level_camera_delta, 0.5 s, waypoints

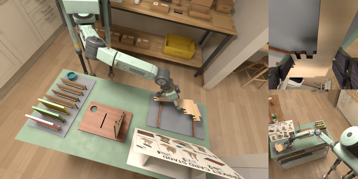R 336 677 334, 59 79 -16, 2 19 98, 69. Base. Camera 762, 9 85 51, 99 -10 0

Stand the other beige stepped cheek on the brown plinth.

R375449477453451511486 B500500500
